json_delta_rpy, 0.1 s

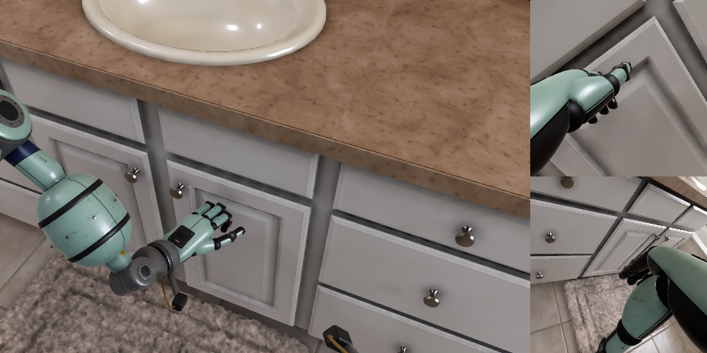R 551 7 602, 0 0 -100, 100 0 0, 96, tips 15 -12 123, 21 106 124, 4 106 125, -13 107 122. L 437 475 393, 43 28 -86, -72 -46 -51, 0, tips 65 -95 79, 23 -80 105, 5 -86 111, -13 -78 106. Camera 280 -110 1268, 27 61 -75, 92 -38 3

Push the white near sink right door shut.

{"left": {"position": {"x": -3.8, "y": -4.0, "z": 0.0}}}
